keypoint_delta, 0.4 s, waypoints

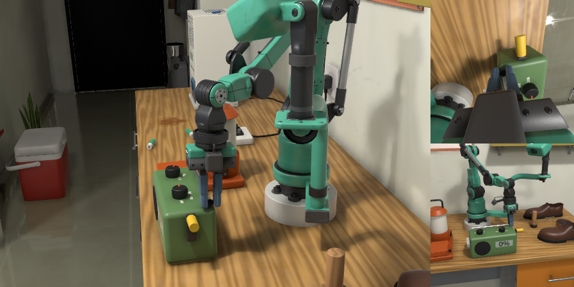R -19 392 809, -4 100 -6, -98 -5 -20, 11. Camera 1366, -1 34 94, 100 3 0

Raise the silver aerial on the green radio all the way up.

R499493501496500500505501501
